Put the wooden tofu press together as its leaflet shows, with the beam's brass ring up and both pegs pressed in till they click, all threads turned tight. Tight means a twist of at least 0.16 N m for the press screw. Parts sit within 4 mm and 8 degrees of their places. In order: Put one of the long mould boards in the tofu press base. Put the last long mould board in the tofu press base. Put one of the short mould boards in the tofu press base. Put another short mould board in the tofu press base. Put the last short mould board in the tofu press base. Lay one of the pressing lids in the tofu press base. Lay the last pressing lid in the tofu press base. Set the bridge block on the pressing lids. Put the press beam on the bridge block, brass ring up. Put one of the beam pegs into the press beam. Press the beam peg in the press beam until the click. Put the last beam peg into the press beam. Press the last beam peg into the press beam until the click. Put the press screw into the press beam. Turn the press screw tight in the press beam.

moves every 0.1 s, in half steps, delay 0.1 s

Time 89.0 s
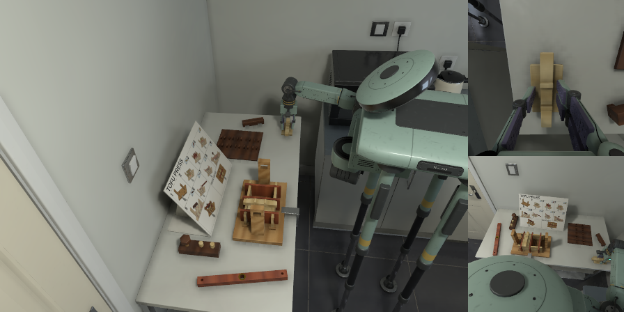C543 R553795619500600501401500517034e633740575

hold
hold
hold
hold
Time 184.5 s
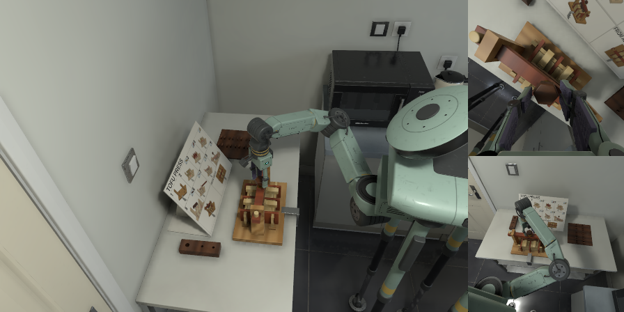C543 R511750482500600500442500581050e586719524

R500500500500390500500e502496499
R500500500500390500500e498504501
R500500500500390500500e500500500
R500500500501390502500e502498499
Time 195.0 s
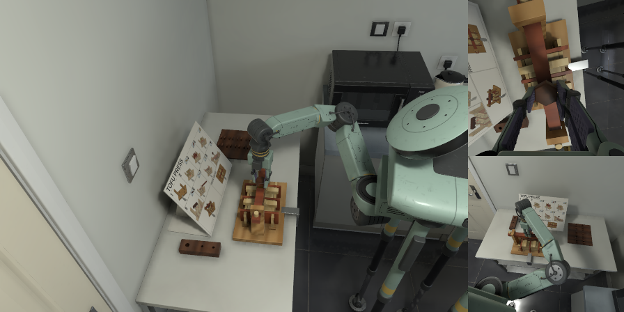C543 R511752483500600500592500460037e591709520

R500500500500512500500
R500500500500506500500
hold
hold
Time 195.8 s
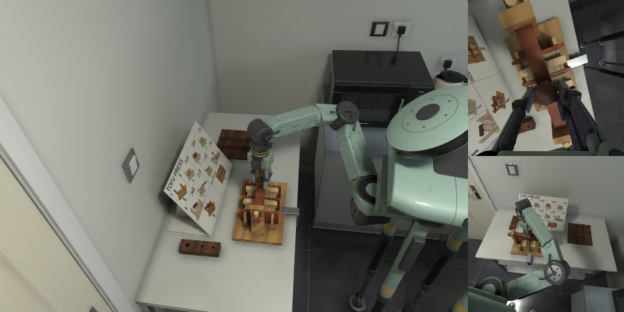C543 R511752482500600500587500451042e592707519

hold
hold
hold
hold
R500480500500500500524
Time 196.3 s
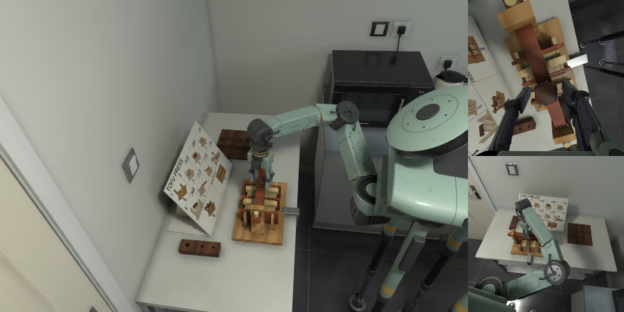C543 R511752482500600500587500451056e592707519

R503460500
R520448497e514486495
R544446495
R567458493e545502507
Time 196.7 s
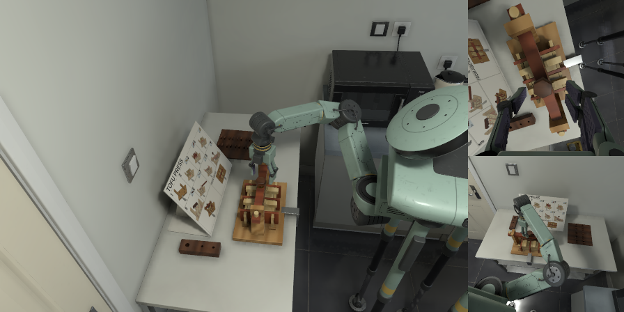C543 R514743482500600500587500451074e593705518

R582470489e549522516
R590482487e558526517
R590490483e554528515
R582498483e547528513
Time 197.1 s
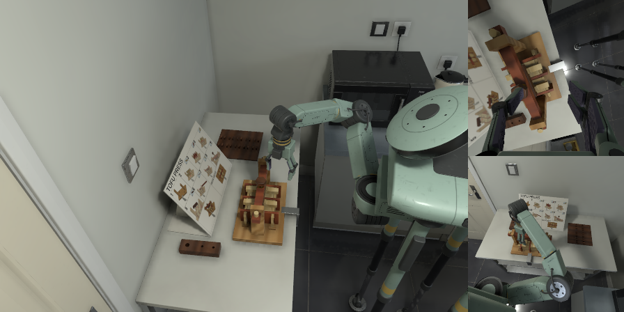C543 R532737480499600500587501451080e604707521

R566504485e540520507
R537504492
hold
hold
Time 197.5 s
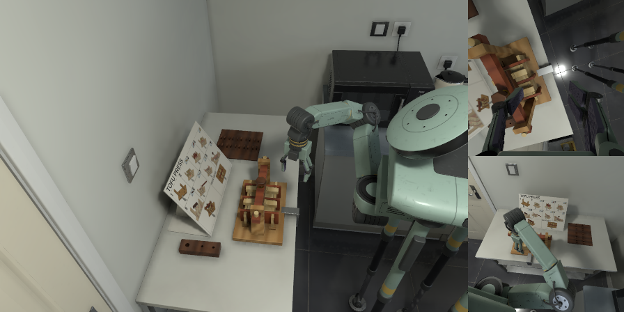C543 R543737478499600500587501451080e613712523

hold
hold
hold
hold
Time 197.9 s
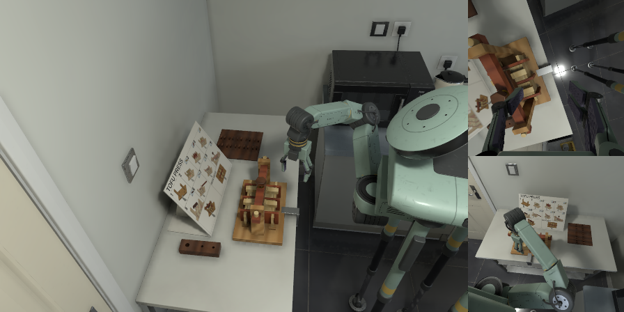C543 R543737478500600500587500451080e613712523

hold
hold
hold
hold
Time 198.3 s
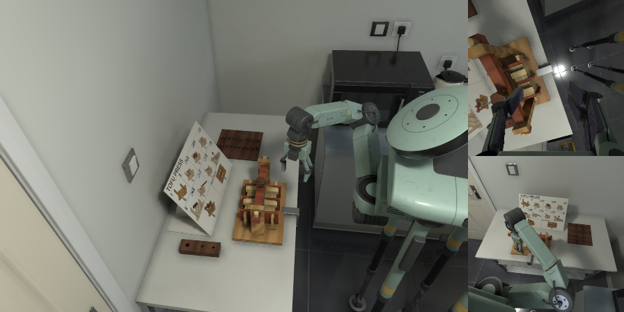C543 R543737478500600500587500451080e613712523

hold
hold
hold
hold
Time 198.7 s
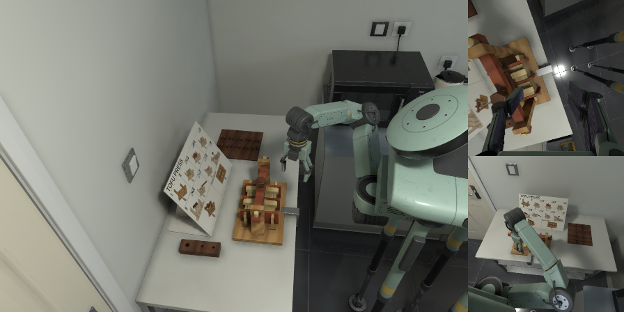C543 R543737478500600500587500451080e613712523

done
